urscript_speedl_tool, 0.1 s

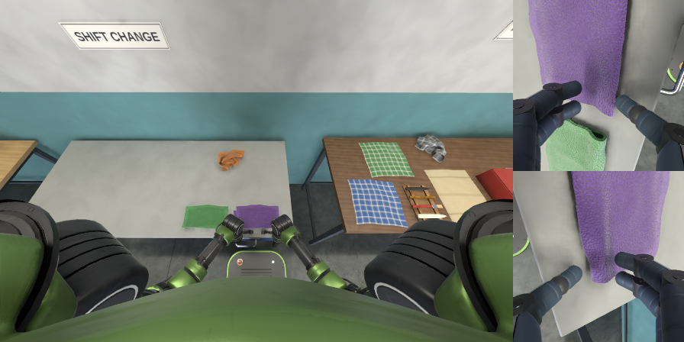R 108 983 208, 0 88 47, 0 -47 88, 34, tips 0 -26 145, 12 25 147, -12 25 147. L -100 983 209, 0 88 47, 0 47 -88, 35, tips 0 27 145, 12 -26 147, -12 -25 147. Base. Head 0 60. Camera 1822, 0 87 50, 100 0 0

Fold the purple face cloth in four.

speedl(in_tool([0.000, 0.037, -0.059, 0.18, 0.00, 0.00]), a=5) # right
rq_move(186) # right
set_thumb([0.000, 0.000, 0.000]) # right
set_index([0.000, 0.000, 0.000]) # right
set_middle([0.000, 0.000, 0.000]) # right
speedl(in_tool([-0.002, -0.042, -0.054, -0.18, 0.00, 0.00]), a=5) # left
rq_move(185) # left
set_thumb([0.000, 0.000, 0.000]) # left
set_index([0.000, 0.000, 0.000]) # left
set_middle([0.000, 0.000, 0.000]) # left
set_base([0.000, 0.000, 0.00])
set_head([0.00, 0.00])
